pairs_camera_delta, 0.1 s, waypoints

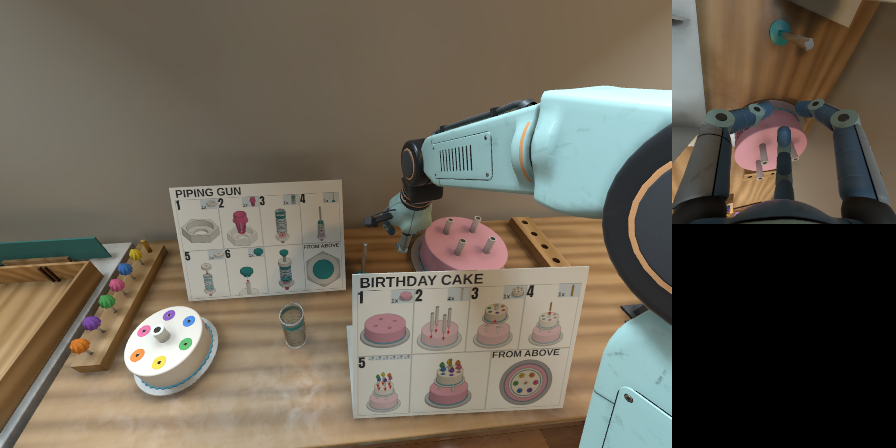R 153 29 648, 2 51 86, 17 -85 50, 30, tips 0 -23 146, 20 11 147, -20 12 147. Base. Head -6 42. Camera 1445, 0 -74 -67

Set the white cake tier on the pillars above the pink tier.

position x=-74 y=+10 z=-14 rotation rx=-2.3 ry=-9.6 rz=-14.3 grip=+2 thumb thumb_x=+0 thumb_y=+0 thumb_z=+0 index index_x=+0 index_y=+0 index_z=+0 middle middle_x=-1 middle_y=+0 middle_z=+0 | base forward=+0 left=+0 turn_left=+0.0
